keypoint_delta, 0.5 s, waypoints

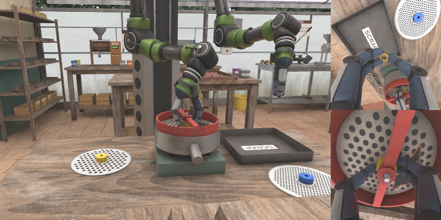R 75 257 816, 0 100 0, 86 0 51, 41, tips 0 -30 145, 12 28 147, -12 28 147. L 396 157 834, 0 100 1, -35 0 -94, 7, tips 0 12 145, 12 -13 146, -12 -12 146. Base. Camera 1189, 0 26 97, 100 0 0

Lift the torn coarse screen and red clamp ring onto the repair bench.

R499500500523500512479500486t500528489i500477493m500477493 L500500500502500507497500493t500494498i500506498m500505498 B500500500
